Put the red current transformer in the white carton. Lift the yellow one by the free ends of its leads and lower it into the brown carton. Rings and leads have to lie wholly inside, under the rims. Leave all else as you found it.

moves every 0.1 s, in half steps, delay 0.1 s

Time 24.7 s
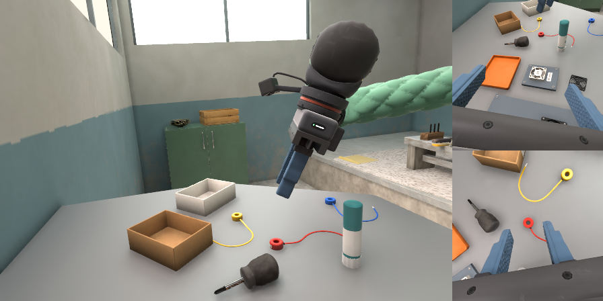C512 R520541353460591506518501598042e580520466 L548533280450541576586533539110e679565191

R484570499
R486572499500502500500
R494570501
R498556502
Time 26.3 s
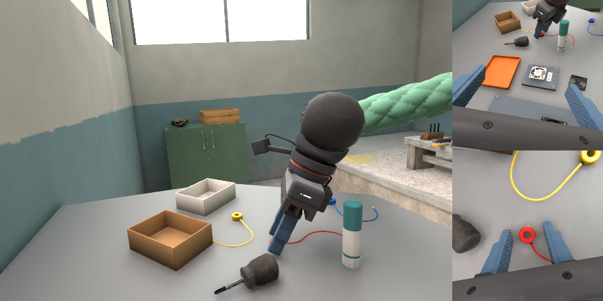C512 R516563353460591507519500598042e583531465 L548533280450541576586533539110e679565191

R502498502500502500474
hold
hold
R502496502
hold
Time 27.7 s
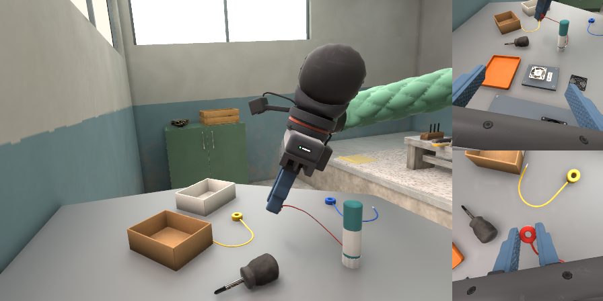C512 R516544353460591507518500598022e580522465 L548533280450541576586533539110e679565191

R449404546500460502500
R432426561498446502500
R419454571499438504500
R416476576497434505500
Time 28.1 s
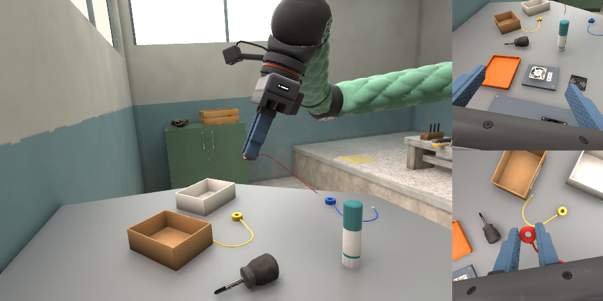C512 R505525361459591497492500600022e581511472 L548533280450541576586533539110e679565191

R416494574497432505500
R416504576497432505500
R422508573497436507500
R432514563497444505500
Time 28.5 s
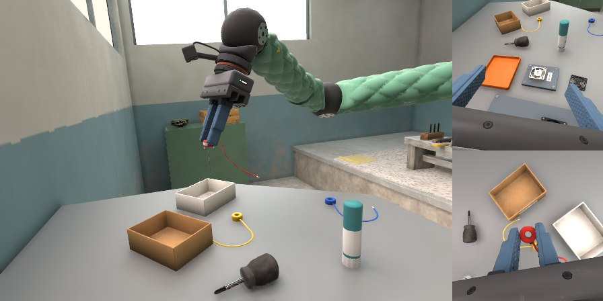C512 R488523376463590476447501585022e585511482 L548533280450541576586533539110e680565191

R448518550499456504500
R469516532498472502500
R485512517498486502500
hold
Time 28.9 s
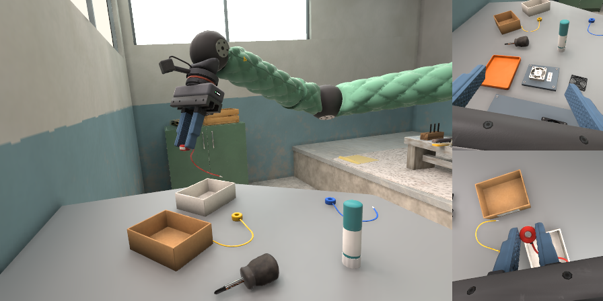C512 R476527387471589464422501563022e587513484 L548533280450541576586533539110e680565191

R501498504
hold
hold
hold
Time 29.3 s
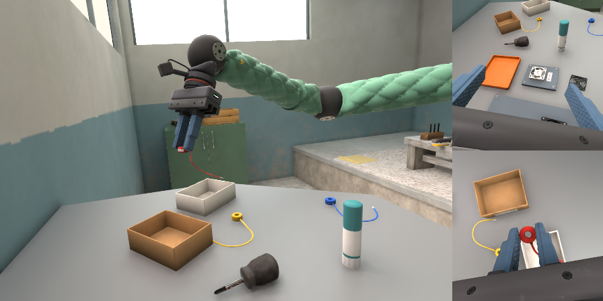C512 R475527387471588463421500561022e587514484 L548533280450541576586533539110e680565191

hold
hold
hold
hold
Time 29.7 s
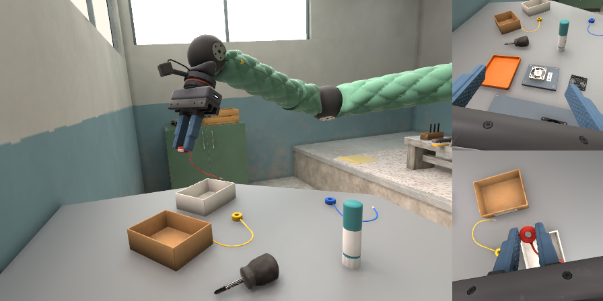C512 R475527387471588463421500561022e587514484 L548533280450541576586533539110e680565191

hold
hold
R503502504500498500500
R505508503
R507524503
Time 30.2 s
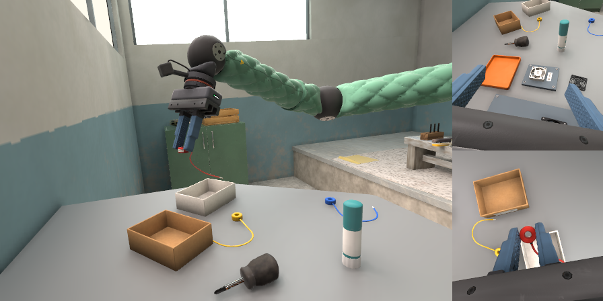C512 R475528387472588463421500561022e587514484 L548533280450541576586533539110e680565191

R508538501
R508552499
R508562499
R508564501
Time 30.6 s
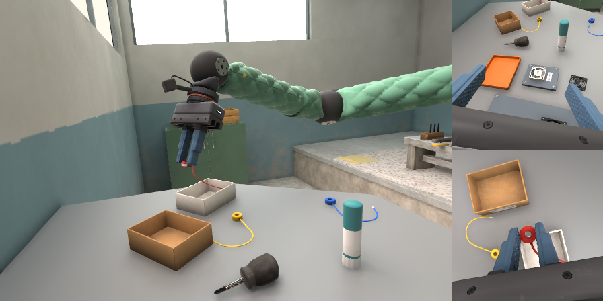C512 R476537387472588463421500561022e588517485 L548533280450541576586533539110e680565191

R507562507
R508552521
R510542533
R513526536
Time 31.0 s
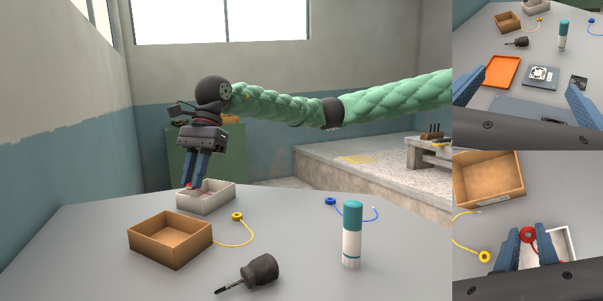C512 R478550389472588463421500561022e590524487 L548533280450541576586533539110e680565191

R510510531
R507500517
hold
R502498502
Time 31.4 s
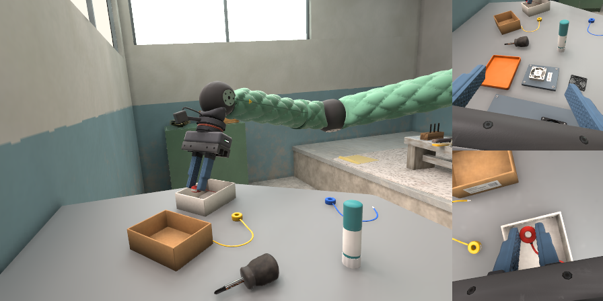C512 R479552394472588462421500561022e593525491 L549533280450541576586533539110e680565191

hold
hold
R503506504
R503516504500502502500
R500532502
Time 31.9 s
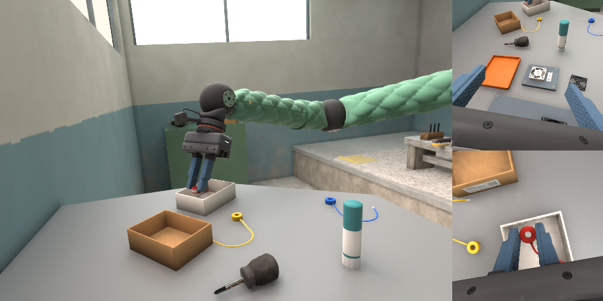C512 R479553394472588463421500561022e593526491 L548533280450541576586533539110e680565191

R500538502
R502534502
R502522502
R502508502
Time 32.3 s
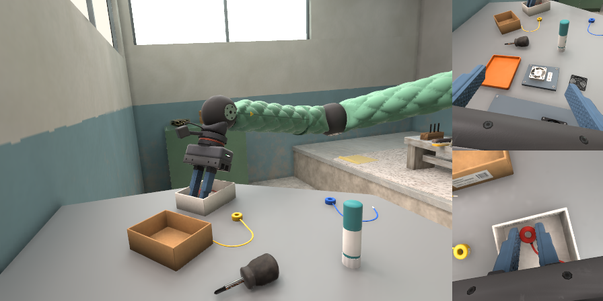C512 R479561394471588463421500561022e594529491 L548533280450541576586533539110e680565191

hold
hold
R502496502500500500510
R502496502500500500508
hold
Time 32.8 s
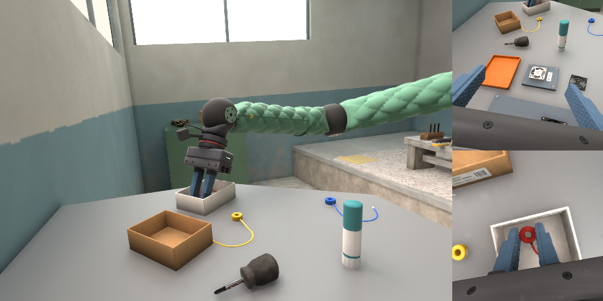C512 R479562394471588463421500561022e595530491 L548533280450541576586533539110e680565191

hold
hold
R500482502500502500500
R502464500500506500500
R503432493502516498500
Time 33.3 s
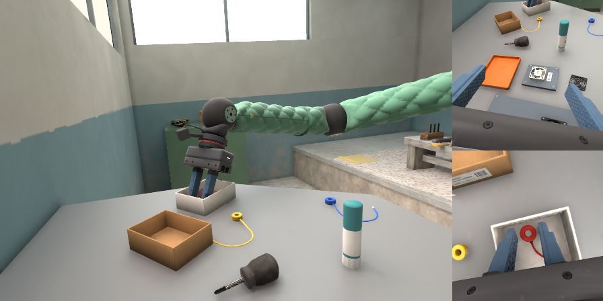C512 R479561394471588463421500562030e594529491 L548533280450541576586533539110e680565191

R506412487502528498500
R506410479503544495500
R510430474505556493500
R510456468505564493500
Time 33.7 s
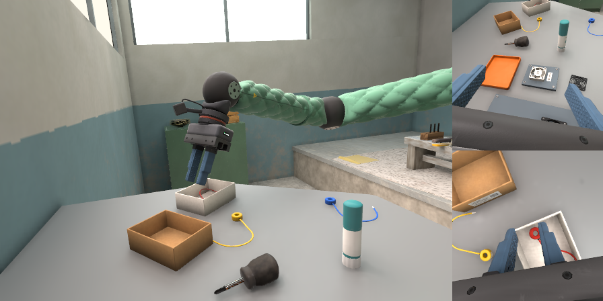C512 R479546391466589471435500576030e591522490 L549533280450541576586533539110e680565191

R510478468505568493500
R513494469503568491500
R513496469503568491500
R513498469501568492500
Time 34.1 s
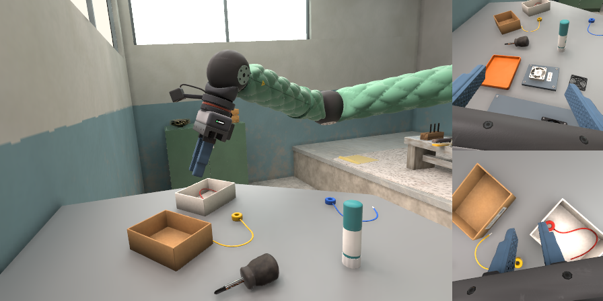C512 R481540385462592491476500597030e586517481 L548533280450541576586533539110e679565191

R513500469501566492500
R515506469499568492500
R515518469499566492500
R513530473497558492500
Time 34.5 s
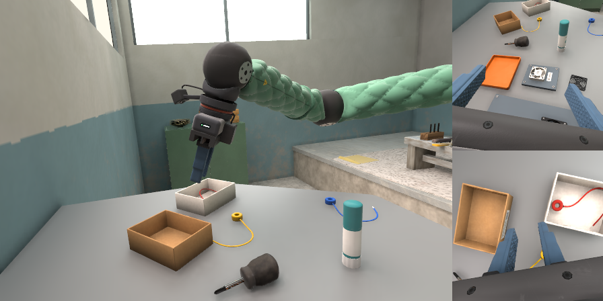C512 R484541378468594508525500597030e580517469 L548533280450541576586533539110e680565191

R514540477497550494500
R512536486499536496500
R508526490500522498500
R504510497
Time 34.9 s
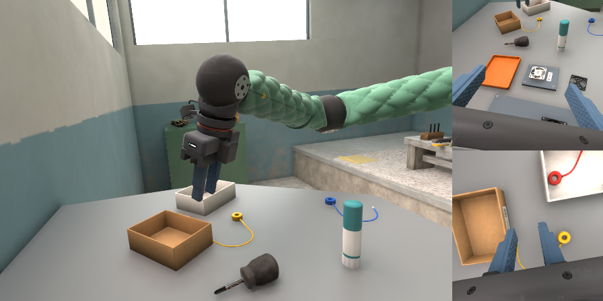C512 R486549372476596517557500582030e578521459 L548533280450541576586533539110e679565191

R502502502498504500500
hold
R500496502500500500500
R502498502500500500492
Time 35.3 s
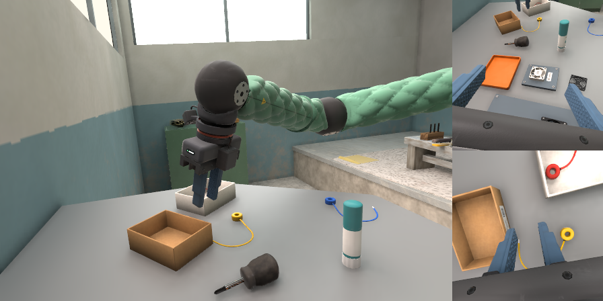C512 R486551372477596517561500579030e578522458 L549533280450541576586533539110e680565191

R502508502
R502522502
R500540500
R498550498
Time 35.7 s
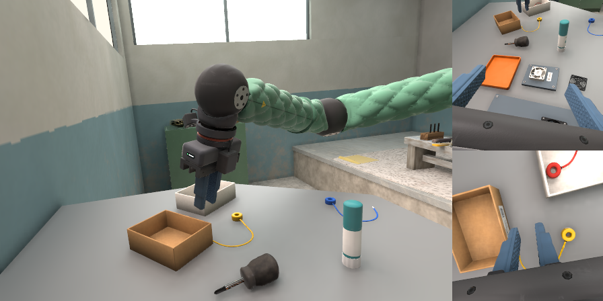C512 R486553372478596517561500579022e578523458 L548533280450541576586533539110e679565191

R492542487
R486522476
R480508467
R479500471
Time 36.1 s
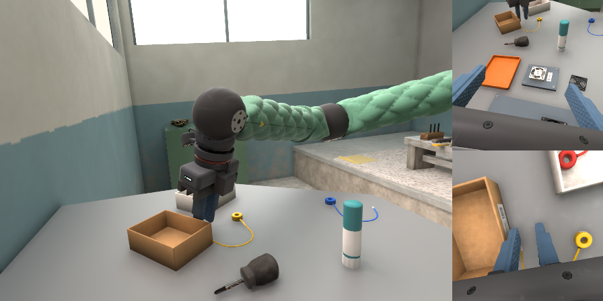C512 R484561369478596517561500579022e578526455 L548533280450541576586533539110e680565191

R484500479
R492500489
R506496501
R516492509
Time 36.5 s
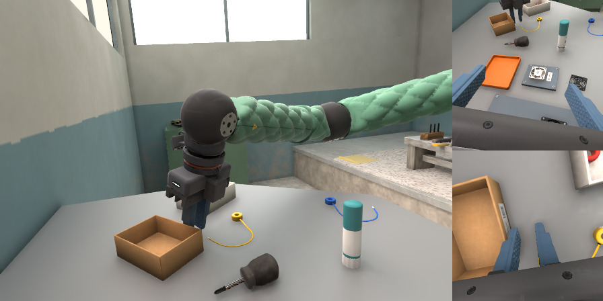C512 R481561364478596517561500579022e577525449 L548533280450541576586533539110e679565191

R516492509
hold
L502496502
hold
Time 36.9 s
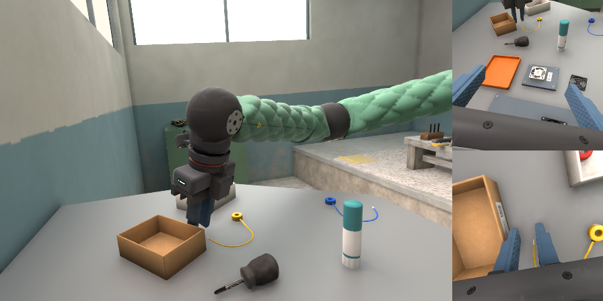C512 R483561365477596517561500579022e577526451 L549533280449541576586533539110e680565191

hold
hold
R511502496500504500500
R521508490500506498500
R524514488500508498500
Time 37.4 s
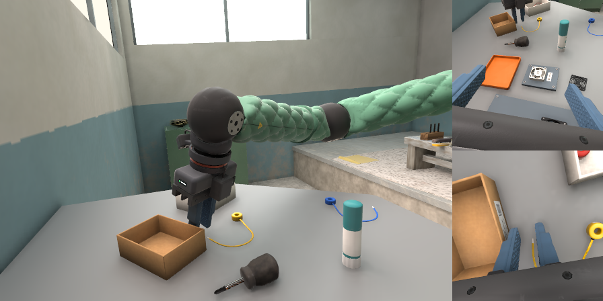C512 R484561364478596518563500578022e577526451 L548533280450541576586533539110e679565191

R521516492498508500500
R515516495
R506508501500502500500
R502504500
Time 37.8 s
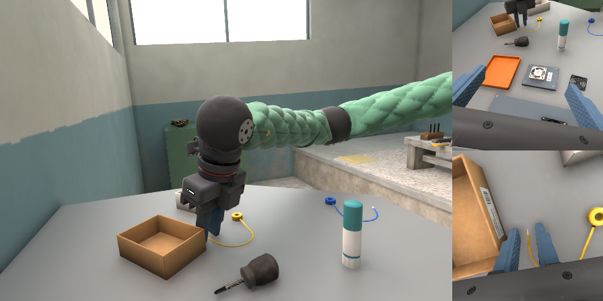C512 R487564363479596518566500575022e578529451 L548533280450541576586533539110e679565191

hold
hold
R502504502500500498478
hold
hold
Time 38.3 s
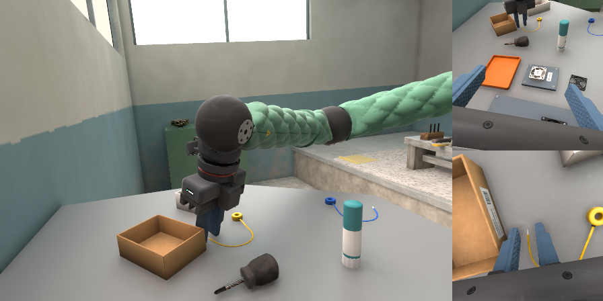C512 R487564363480596519566500575022e578528450 L548533280450541576586533539110e679565191

hold
R505504503
hold
hold
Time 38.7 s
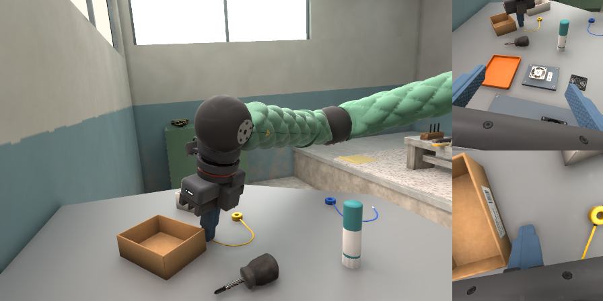C512 R487564362479596518566500575000e578528450 L548533280450541576586533539110e679565191

R503496506
R503490506
R503480508
R506472509
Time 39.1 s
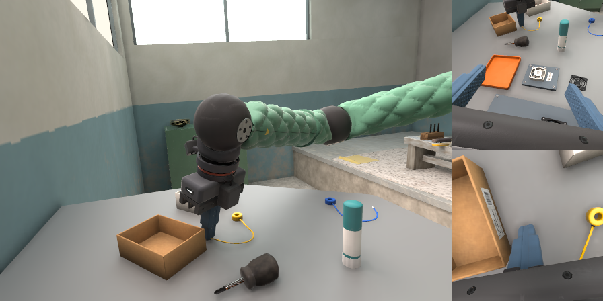C512 R487563363480596519566499575000e578528450 L548533280450541576586533539110e679565191

R516448530
R523424551
R525406562498500500500e502442555 L503496504
R527402560e503416560
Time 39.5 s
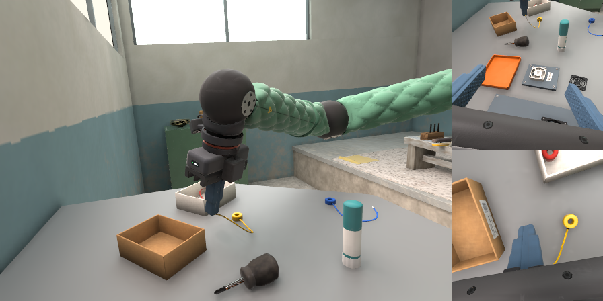C512 R490552370480596519566499575000e578524456 L548533280450541576586533539110e679565191

R526404556e504406556
R524400553500500500500e504402546
R520404541e506402535
R514400530e503406518 Le491504506
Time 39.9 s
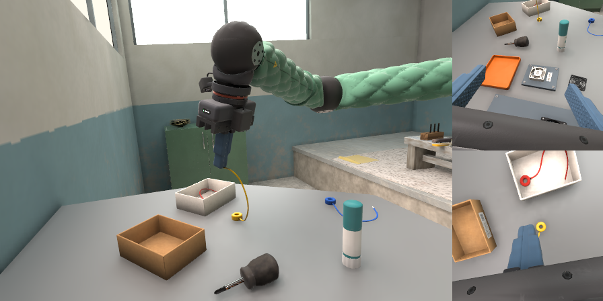C512 R495533380479596518566500575000e580506470 L549533280450541576586533539110e680565191

R507400515e500406498 L502496500
R503402504500498500500e497414484
R495406497500494500500e496432476
R491424494500488500500
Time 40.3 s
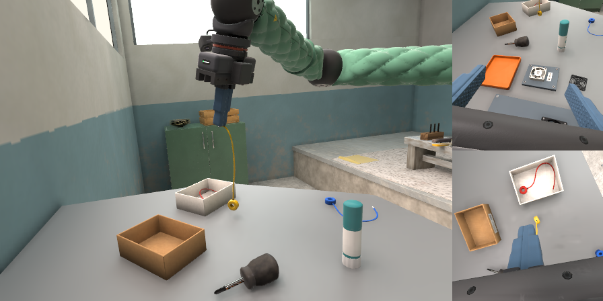C512 R496513383479596518565500576000e581485474 L548533280450541576586533539110e680565191

R481448487500482500500
R477472484500476502500 L501498504
R467488477500468502500
R462494472503462504500
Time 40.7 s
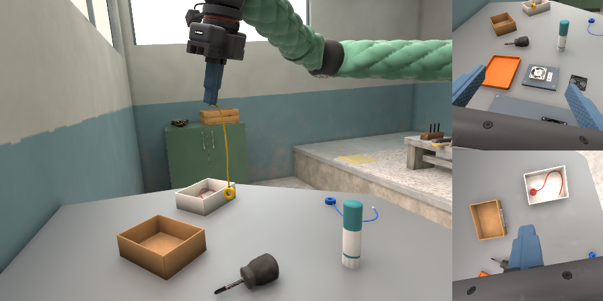C512 R491504380476596515553500585000e580479470 L548533280450541576586533539110e679565191

R457498465503456504500
R452496462501450506500
R450496460499448506500
R450498460499448506500
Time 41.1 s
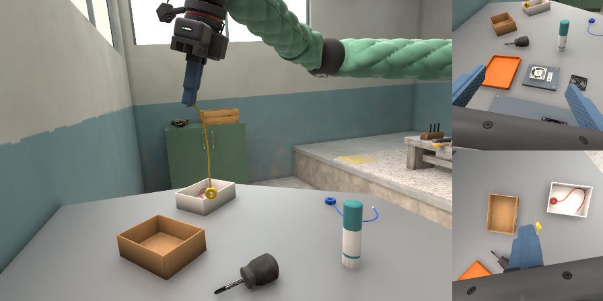C512 R481504372470595508523500597000e578478464 L548533280450541576586533539110e679565191

R448498461499446506500
R450496458499446506500
R452494462499450504500
R459496465499456504500
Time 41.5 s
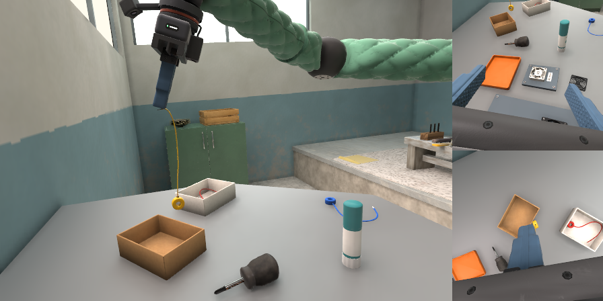C512 R471504363467594495486500599000e576479456 L548533280450541576586533539110e679565191

R462496472499460504500
R471496477499468504500
R479496483499474504500
R485496486498480502500
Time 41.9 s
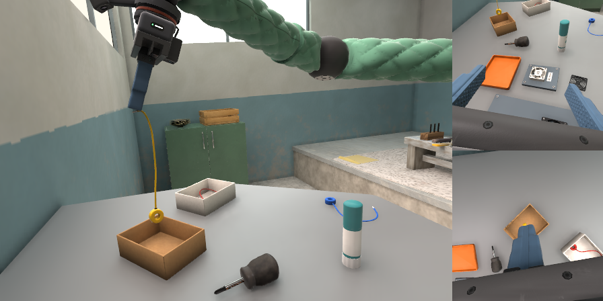C512 R463504357467593486460500592000e574480448 L548533280450541576586533539110e679565191

R491496494498488502500
R495496497498494502500
R500498500
hold
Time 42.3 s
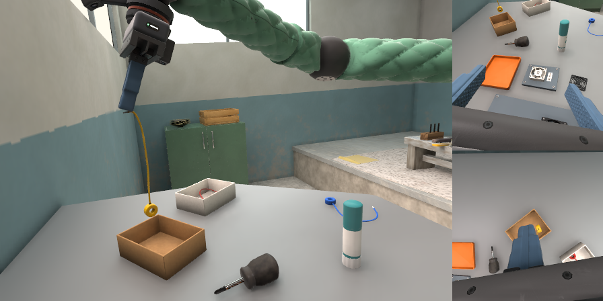C512 R461504355467593483453500588000e573481445 L548533280450541576586533539110e679565191

hold
hold
hold
hold
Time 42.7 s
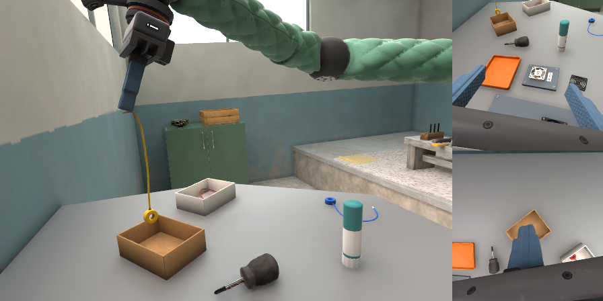C512 R461504355467593483453500588000e573481445 L548533280450541576586533539110e679565191

hold
hold
hold
hold
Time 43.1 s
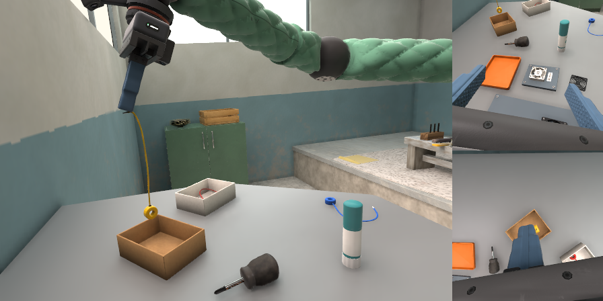C512 R461504355467593483453500588000e573481445 L548533280450541576586533539110e679565191

hold
hold
hold
hold
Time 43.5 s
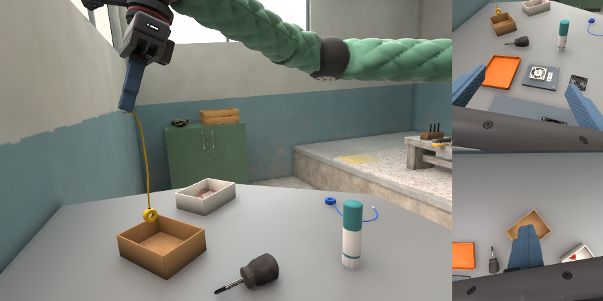C512 R461504355467593483453500588000e573481445 L548533280450541576586533539110e679565191

hold
hold
hold
hold
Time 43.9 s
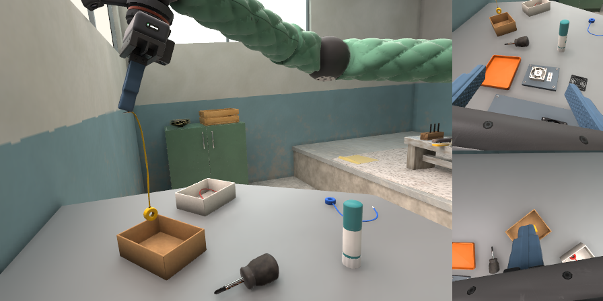C512 R461504355467593483453500588000e573481445 L548533280450541576586533539110e679565191

hold
hold
hold
hold
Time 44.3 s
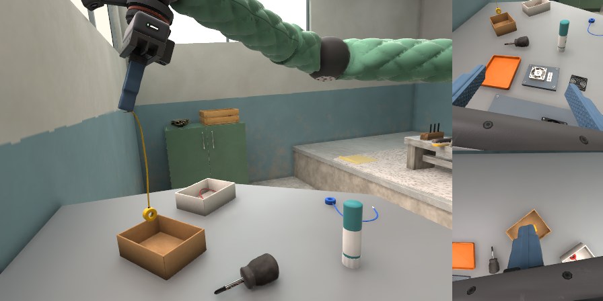C512 R461504355467593483453500588000e573481445 L548533280450541576586533539110e679565191

hold
hold
hold
hold
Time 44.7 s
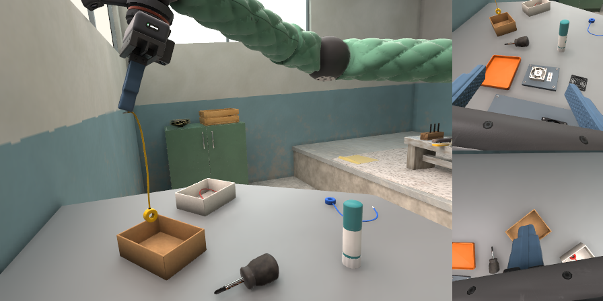C512 R461504355467593483453500588000e573481445 L548533280450541576586533539110e679565191

hold
hold
hold
hold
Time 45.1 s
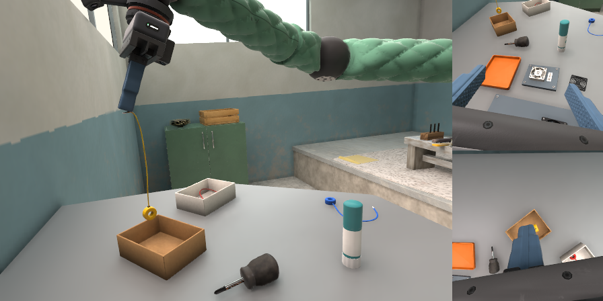C512 R461504355467593483453500588000e573481445 L548533280450541576586533539110e679565191

hold
hold
hold
hold
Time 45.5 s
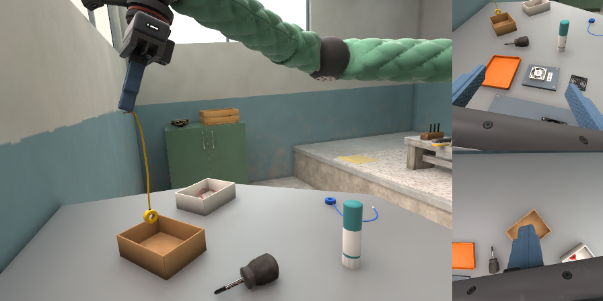C512 R461504355467593483453500588000e573481445 L548533280450541576586533539110e679565191

hold
hold
hold
hold
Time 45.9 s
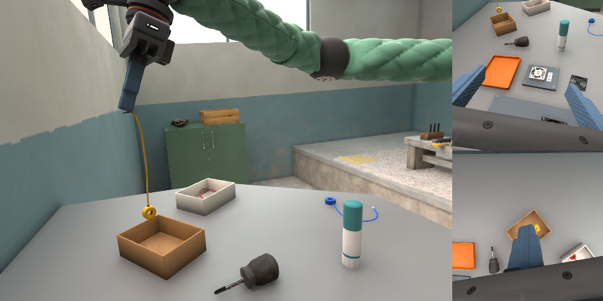C512 R461504355467593483453500588000e573481445 L548533280450541576586533539110e679565191

hold
hold
hold
hold
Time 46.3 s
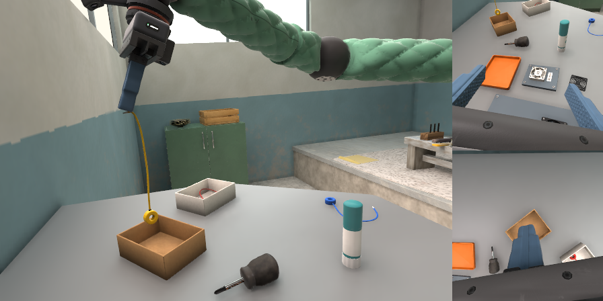C512 R461504355467593483453500588000e573481445 L548533280450541576586533539110e679565191

hold
hold
hold
hold
